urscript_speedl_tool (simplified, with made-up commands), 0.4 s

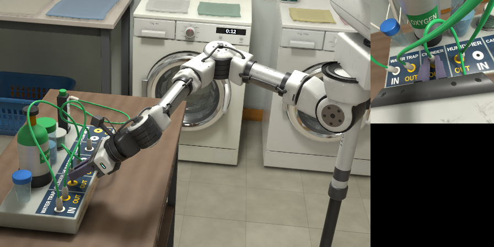R -239 814 1279, -79 61 8, 9 -1 100, 14. Base. Camera 1735, 2 46 89, 100 -5 0

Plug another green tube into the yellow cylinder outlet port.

speedl(in_tool([-0.007, 0.001, 0.005, 0.00, 0.00, 0.00]), a=5)
rq_move(255)
set_base([0.000, 0.000, 0.000])
